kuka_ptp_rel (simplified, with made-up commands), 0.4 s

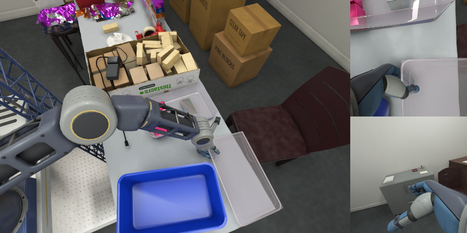R joints -4 4 17 136 -1 -26 73, 647 71 415, 39 78 -49, 89 -46 -3, 81, tips 13 -10 103, 18 89 104, 3 90 105, -11 90 102. L joints 105 77 28 63 -26 34 146, 230 815 28, 55 59 -59, 42 42 80, 3, tips 16 -29 105, 17 -48 102, 4 -41 102, -10 -42 101. Torso joints 572. Camera 340 593 718, -43 17 -89, 37 93 0

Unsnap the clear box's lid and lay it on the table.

L: PTP_REL {A1 -2.67, A2 0.26, A3 -1.98, A4 -3.57, A5 0.01, A6 5.30, A7 1.63}
L: GRIP(0.0)
L: SET_thumb({thumb_x 1.5, thumb_y 36.6, thumb_z 19.6})
L: SET_index({index_x 0.5, index_y -11.6, index_z 3.9})
L: SET_middle({middle_x 0.1, middle_y -3.4, middle_z 1.7})
L: SET_ring({ring_x 0.3, ring_y -1.3, ring_z 0.3})
